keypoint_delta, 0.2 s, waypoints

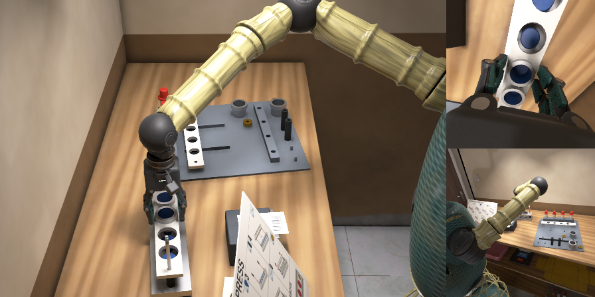R -155 999 1124, 0 100 -1, -99 0 -12, 61. Base. Camera 1088, -1 59 81, 100 2 0

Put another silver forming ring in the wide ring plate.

R500471500500500503500500500 B500500500
